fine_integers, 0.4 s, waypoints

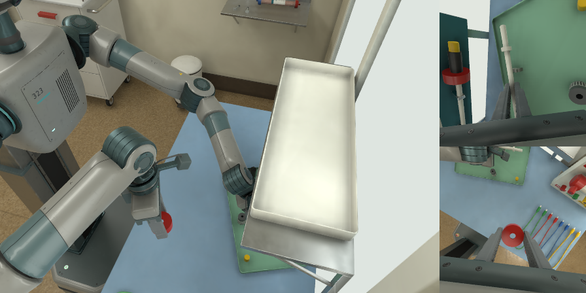R 556 -260 1172, 8 4 -100, 42 -91 -1, 51. L 830 17 888, 54 22 -81, -75 -31 -59, 11. Base. Camera 770 -570 1845, -16 64 -75, 96 27 2
55599,-26032,117162,-30409,-6665,-1320,5058,83019,1726,88824,-21505,14330,-4713,1070,0,0,0

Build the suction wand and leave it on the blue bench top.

55576,-26037,117176,-30415,-6665,-1337,4565,70848,-3548,98846,-24565,15577,-8747,0,-9,0,-4
